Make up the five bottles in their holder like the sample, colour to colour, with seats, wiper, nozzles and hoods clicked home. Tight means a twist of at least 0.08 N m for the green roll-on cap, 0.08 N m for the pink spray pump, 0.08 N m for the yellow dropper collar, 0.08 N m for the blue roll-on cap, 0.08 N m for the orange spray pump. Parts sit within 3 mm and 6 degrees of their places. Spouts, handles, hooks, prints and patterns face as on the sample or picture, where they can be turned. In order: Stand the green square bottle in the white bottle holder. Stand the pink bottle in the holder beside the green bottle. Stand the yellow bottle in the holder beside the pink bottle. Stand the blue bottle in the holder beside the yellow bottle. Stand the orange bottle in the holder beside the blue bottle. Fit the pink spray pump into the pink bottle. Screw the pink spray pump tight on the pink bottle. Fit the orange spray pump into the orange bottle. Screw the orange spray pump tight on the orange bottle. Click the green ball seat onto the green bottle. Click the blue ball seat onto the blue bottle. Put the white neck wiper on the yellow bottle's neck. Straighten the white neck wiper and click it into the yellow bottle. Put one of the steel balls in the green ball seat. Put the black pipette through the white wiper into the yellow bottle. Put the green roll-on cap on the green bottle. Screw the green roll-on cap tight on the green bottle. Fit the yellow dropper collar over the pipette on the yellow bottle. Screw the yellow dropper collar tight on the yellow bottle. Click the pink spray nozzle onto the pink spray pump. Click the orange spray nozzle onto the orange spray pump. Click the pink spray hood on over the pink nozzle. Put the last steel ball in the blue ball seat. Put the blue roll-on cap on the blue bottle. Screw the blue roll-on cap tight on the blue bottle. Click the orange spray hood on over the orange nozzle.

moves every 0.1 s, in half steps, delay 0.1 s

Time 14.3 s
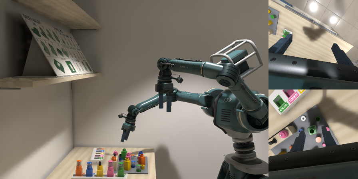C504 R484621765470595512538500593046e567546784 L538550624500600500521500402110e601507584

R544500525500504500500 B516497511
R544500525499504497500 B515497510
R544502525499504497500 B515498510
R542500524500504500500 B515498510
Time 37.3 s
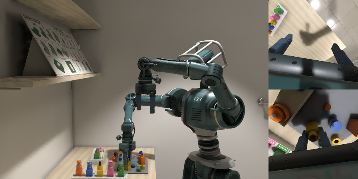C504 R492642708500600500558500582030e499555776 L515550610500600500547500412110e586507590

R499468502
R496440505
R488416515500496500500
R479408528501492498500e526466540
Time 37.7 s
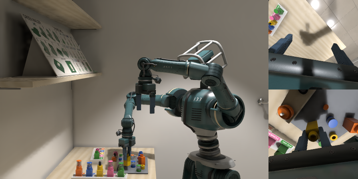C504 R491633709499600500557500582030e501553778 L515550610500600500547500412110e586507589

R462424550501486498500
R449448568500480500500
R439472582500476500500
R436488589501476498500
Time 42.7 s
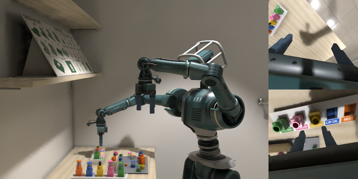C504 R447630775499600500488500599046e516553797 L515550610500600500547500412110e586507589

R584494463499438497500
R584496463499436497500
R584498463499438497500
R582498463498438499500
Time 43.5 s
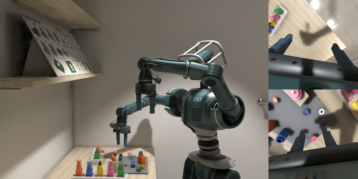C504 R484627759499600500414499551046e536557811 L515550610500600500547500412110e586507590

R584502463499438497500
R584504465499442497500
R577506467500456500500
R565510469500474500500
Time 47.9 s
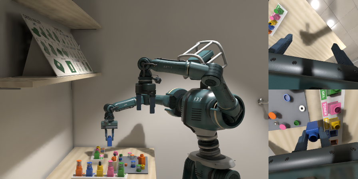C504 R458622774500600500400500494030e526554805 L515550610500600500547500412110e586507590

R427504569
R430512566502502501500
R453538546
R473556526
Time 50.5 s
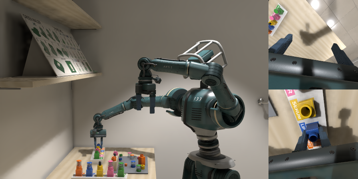C504 R439642793500600500400500495030e508559789 L515550610500600500547500412110e586506590

hold
R500502500500500500511
hold
hold
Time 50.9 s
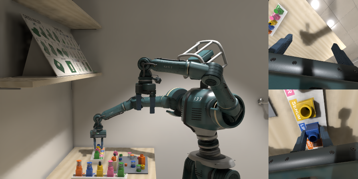C504 R438643793500600500400500495040e508560788 L515550610500600500547500412110e586506590

hold
R500492500
R500468500
R504444495499500502505
R527440478500498500500
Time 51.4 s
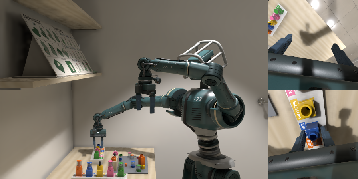C504 R438640792500600500400500495041e509558789 L515550610500600500547500412110e586506590

R552450458500496500500
R566468444500490500500
R575484436500482500500
R579492433498478499500
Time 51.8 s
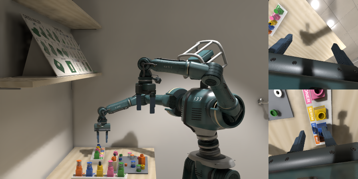C504 R448629785499600500400499491046e519554800 L515550610500600500547500412110e586506590

R579496432499478497500
R579498433499478497500
R580500434499478497500e534510517
R581500432498478499500e529510513
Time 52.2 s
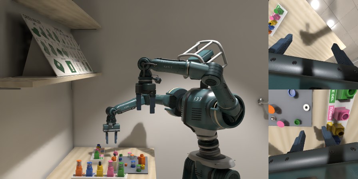C504 R465627770500600500403500474046e529555807 L515550610500600500547500412110e586506590

R580500434498476499500e522506508
R579500433501476498500e513502505
R579500433501478498500e504504501
R579500433498478499500
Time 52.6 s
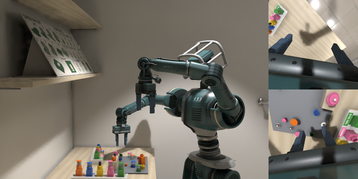C504 R483627756499600500409500458046e534556809 L515549610500600500547500412110e586507590

R579502433498478499500
R579504433498478499500
R575504436499480497500
R569506443501486498500
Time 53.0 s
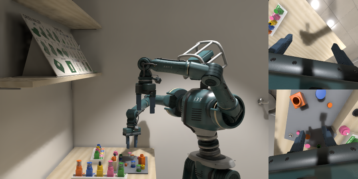C504 R500628742499600500417499444046e532556808 L515550610500600500547500412110e586507590

R557508451500492500500
R538514467
R524518481
R512512492
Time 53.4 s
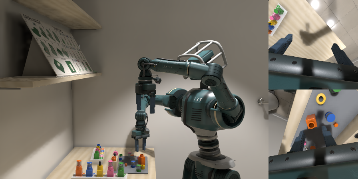C504 R513630732499600500422500438046e523555803 L515550610500600500547500412110e586507590

hold
hold
R498504499
R498520499500498500500
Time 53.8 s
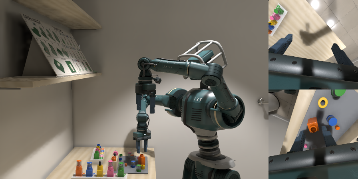C504 R514631730500600500422500438046e522555802 L515550610500600500547500412110e586507590

R500536500500496500500
R502540501500496500500
R501536503
R499528502500498500500
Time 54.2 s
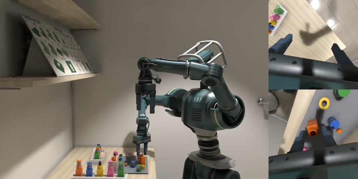C504 R514638730500600500423500436046e520556801 L515550610500600500547500412110e586507590

R500520500
R500512500
hold
hold
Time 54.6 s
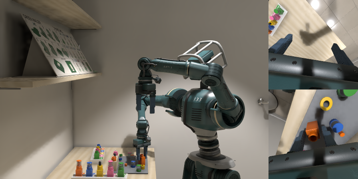C504 R514642730500600500424500436046e518557799 L515550610500600500547500412110e586507590

R500498500500500500480
hold
hold
hold
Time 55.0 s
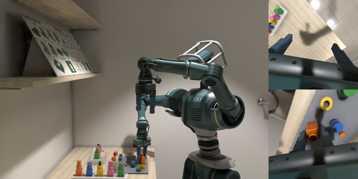C504 R514642730500600500423500436033e518557799 L515550610500600500547500412110e586507590

R500496500
R500474500
R497448503500500500495
R487426512500504500500
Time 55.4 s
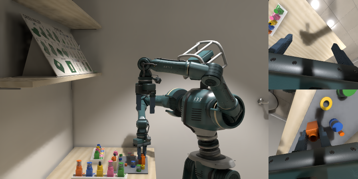C504 R514640730500600500424500436030e519557800 L515550610500600500547500412110e586507590

R474420524500506500500
R453444546500510500500
R437474566500514500500
R428492573500516500500
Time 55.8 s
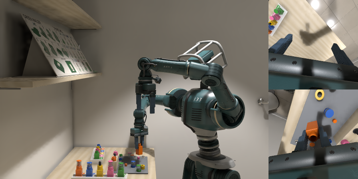C504 R508625736500600500421500439030e529555807 L515550610500600500547500412110e586507590

R427496575502518501500
R427498575502518501500
R427498575500518500500e516506504
R428496573500520500500e507506503
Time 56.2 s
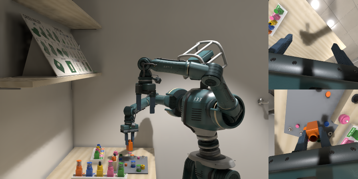C504 R492624752500600500414500450030e537556811 L515550610500600500547500412110e586507590

R428496573502520501500e498502499
R427496575502518501500e489498496
R428496573502518501500e484498492
R428496573502518501500
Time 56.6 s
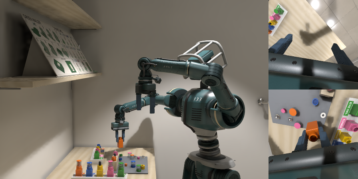C504 R476623768501600499407500463030e537556811 L515550610500600500547500412110e587507590

R428496573502518501500
R428496573502518501500
R428496573501518503500
R428496573501518503500
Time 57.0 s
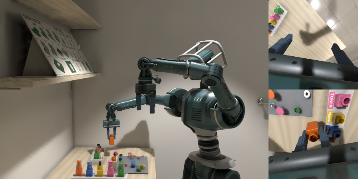C504 R460622784501600500403501476030e531555808 L515550610500600500547500412110e587507590

R428496573502518501500
R431502570502516501500
R437512564502514501500
R454534547502510501500
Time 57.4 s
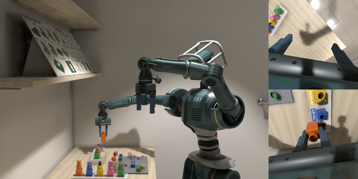C504 R445622800500600499401500489030e519554800 L515550610500600500547500412110e587507590

R473554526502506501500
R487558512
R496546505
R499526502
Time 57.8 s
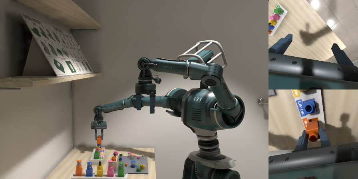C504 R438632807500600500400500494030e509559789 L515550610500600500547500412110e587507590

hold
hold
R500500500
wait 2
R500502500
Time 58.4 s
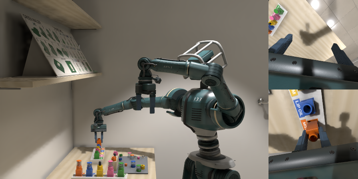C504 R438635807500600500400500494030e508561788 L515550610500600500547500412110e586507590

R498506499
R498508499
R500510500
R500512500
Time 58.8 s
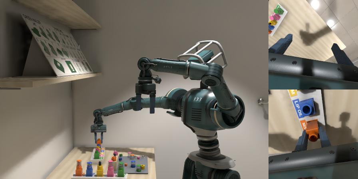C504 R437636807500600500400500494030e507561787 L515550610500600500547500412110e586507590

R500512500
R500512500
R500510500
R500510500
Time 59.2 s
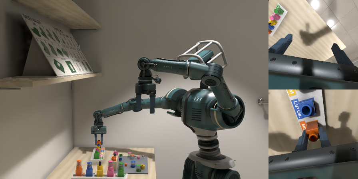C504 R437639807500600500400500494030e506563786 L515550610500600500547500412110e586507590

R500510500
R500512500
R500510500
R500510500
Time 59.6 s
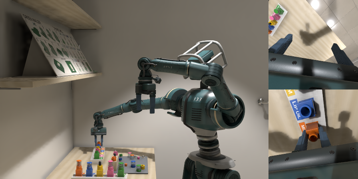C504 R437642807500600500400500494030e506565785 L515550610500600500547500412110e586507590

hold
R500504500
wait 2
R500502500
R500502500500500500511
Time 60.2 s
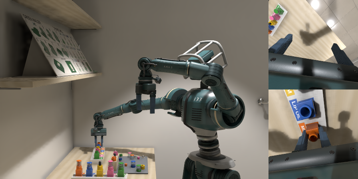C504 R437642807500600500400500494030e505566784 L515550610500600500547500412110e586507590

hold
hold
hold
R500494500
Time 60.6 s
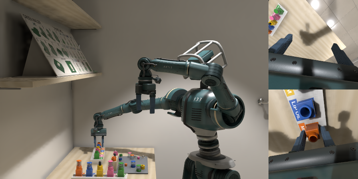C504 R437643807500600500400500494041e506566784 L515550610500600500547500412110e586507590

R500468500
R501444496e515456529
R513442477500500500497
R524452453500502500497
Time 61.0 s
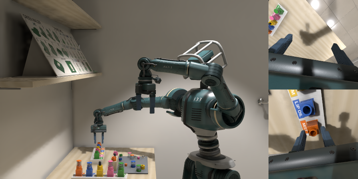C504 R438635806500600500400500494040e507561788 L515550610500600500547500412110e586507590

R531462435
R539474419500502500500
R543484407498504499500
R546488402498504499500
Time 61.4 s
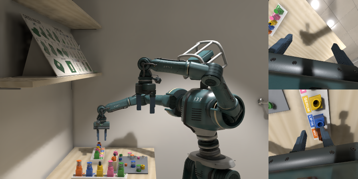C504 R446627791499600500400499496038e517554799 L515550610500600500547500412110e586507590

R547490404500504500500
R547492404498504499500
R547494404498504499500
R547496404499504497500
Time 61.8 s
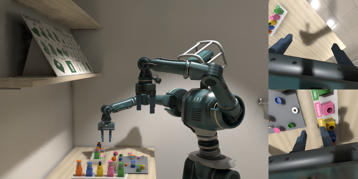C504 R456625770499600500400499499038e522554803 L515550610500600500547500412110e586507590

R547496404498504499500
R547496404500504500500
R545498410e478492483
R539502420498502499500e475488480 Le500496500
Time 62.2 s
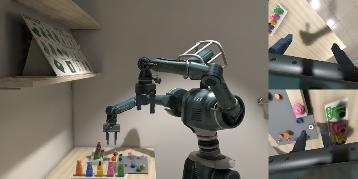C504 R466624750499600501400499502038e520554801 L515550610500600500547500412110e586507590

R530508438498502499500
R519514460
R510516478
hold
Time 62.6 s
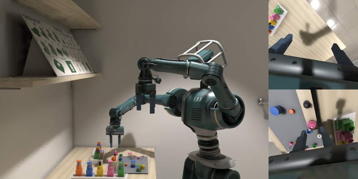C504 R472626738500600500400500503038e516552797 L515550610500600500547500412110e587506590

R501502498
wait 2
R502518501
R502536501
R499540502
